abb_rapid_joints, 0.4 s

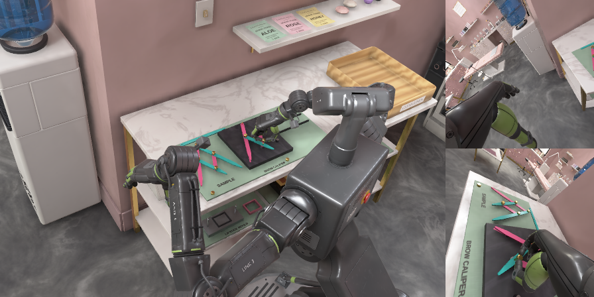R joints 39 78 -53 123 70 -47 8, 402 -270 56, 0 0 -100, 80 59 0, 3, tips 18 33 106, 18 58 108, 6 45 64, -10 41 58, -22 41 52. L joints 6 95 38 121 97 -94 34, 344 373 357, 0 0 -100, -100 0 0, 96, tips 15 12 123, 21 -106 124, 4 -106 125, -13 -107 122, -28 -104 102. Torso joints 363. Base. Camera -244 932 1289, 41 -60 -69, -78 -62 7
T_ROB_R: MoveAbsJ [39.3,78.4,-53.3,123.3,70.0,-47.3,8.3], vmax, fine, tool0;
T_ROB_R: g_MoveTo 2.9;
T_ROB_R: Set_thumb [17.7,33.5,106.2];
T_ROB_R: Set_index [18.3,58.1,107.7];
T_ROB_R: Set_middle [6.2,44.7,64.4];
T_ROB_R: Set_ring [-10.3,41.3,57.8];
T_ROB_R: Set_little [-21.7,41.1,52.3];
T_ROB_L: MoveAbsJ [6.1,94.7,38.3,121.0,97.3,-94.2,34.0], vmax, fine, tool0;
T_ROB_L: g_MoveTo 96.0;
T_ROB_L: Set_thumb [15.0,12.0,123.1];
T_ROB_L: Set_index [21.1,-105.6,124.2];
T_ROB_L: Set_middle [4.0,-106.2,125.3];
T_ROB_L: Set_ring [-12.6,-106.9,121.5];
T_ROB_L: Set_little [-28.2,-104.4,102.2];
Set_torso [363.2];
Set_base [0.0,0.0,0.0];

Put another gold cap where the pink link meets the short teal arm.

T_ROB_R: MoveAbsJ [39.2,78.3,-53.7,123.3,69.4,-46.9,8.5], vmax, fine, tool0;
T_ROB_R: g_MoveTo 0.4;
T_ROB_R: Set_thumb [18.3,35.9,105.0];
T_ROB_R: Set_index [18.9,54.1,105.8];
T_ROB_R: Set_middle [6.2,44.8,64.4];
T_ROB_R: Set_ring [-10.5,41.5,57.7];
T_ROB_R: Set_little [-21.2,40.7,52.5];
T_ROB_L: MoveAbsJ [6.1,94.9,38.4,120.8,97.5,-94.2,33.9], vmax, fine, tool0;
Set_torso [362.0];
Set_base [0.0,-0.2,0.0];
